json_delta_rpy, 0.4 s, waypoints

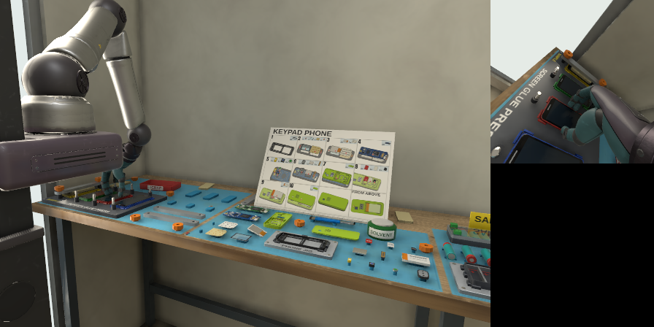R 392 231 837, 0 0 -100, 2 100 0, 42, tips 15 18 124, 23 75 126, 6 75 125, -10 40 66, -21 39 60. Base. Camera -368 -639 1130, 89 43 -17, 44 -90 2

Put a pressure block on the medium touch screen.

{"arm": {"position": {"x": -0.3, "y": -0.4, "z": 53.6}, "grip": 0.43, "thumb": {"thumb_x": 0.0, "thumb_y": 0.4, "thumb_z": -0.3}, "index": {"index_x": 0.2, "index_y": 0.0, "index_z": -0.5}, "middle": {"middle_x": 0.0, "middle_y": -0.1, "middle_z": 0.0}, "ring": {"ring_x": -0.5, "ring_y": 0.0, "ring_z": -0.2}, "little": {"little_x": 0.2, "little_y": -0.4, "little_z": -0.2}}, "base": {"forward": 0.0, "left": -0.1, "turn_left": 0.0}}
